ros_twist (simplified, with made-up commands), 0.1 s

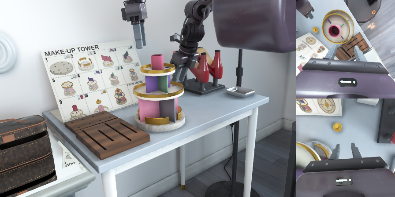R 515 -65 113, 37 8 -93, 21 -98 0, 36. L 416 152 291, -4 -6 -100, -78 63 -1, 56. Base. Camera -330 567 389, 82 -47 -32, -51 -86 -6

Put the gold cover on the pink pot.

right_twist: {linear: {x: 0.178, y: 0.128, z: -0.068}, angular: {x: -0.02, y: -0.06, z: 0.43}}
right_gripper: {position: 0.036}
left_twist: {linear: {x: -0.011, y: 0.113, z: -0.076}, angular: {x: -0.19, y: 0.07, z: 1.57}}
left_gripper: {position: 0.056}
cmd_vel: {linear: {x: 0.000, y: 0.000}, angular: {z: 0.00}}
